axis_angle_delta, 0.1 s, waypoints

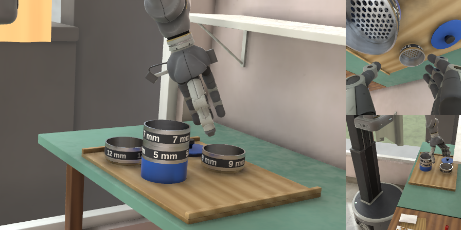R 608 118 135, 38 -15 -91, 36 93 0, 119, tips 0 -72 176, 30 70 178, 0 70 178, -30 70 178. Camera 96 -1085 427, 32 92 -22, 95 -32 7

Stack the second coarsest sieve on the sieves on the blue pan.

position: 1.5 1.2 -1.0; rotation: 0.06 -0.40 -0.92 0.7; gripper: 11.9; thumb: 0.0 0.0 0.0; index: 0.0 0.0 0.0; middle: 0.0 0.0 0.0; ring: 0.0 0.0 0.0
